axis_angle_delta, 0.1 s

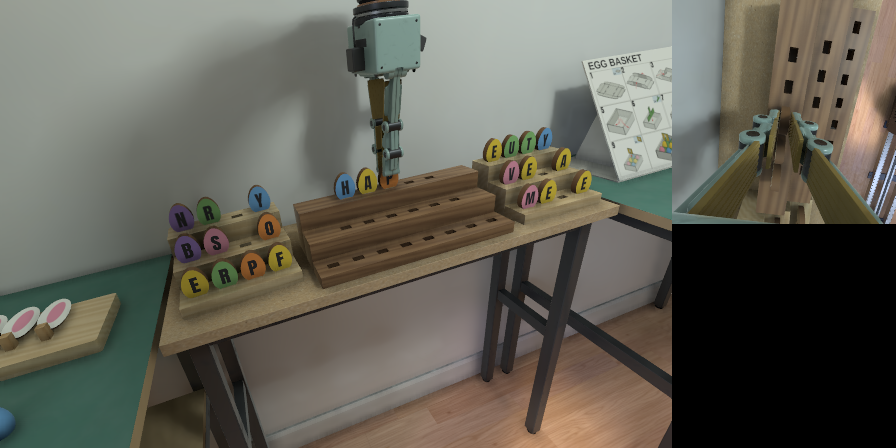R 957 -49 947, 0 0 -100, -100 0 0, 16. Base. Camera 370 234 1144, 86 -24 -44, -32 -94 -11

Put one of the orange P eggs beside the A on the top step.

position: 0.0 0.0 0.0; gripper: 2.1
base: 0.0 0.0 0.0
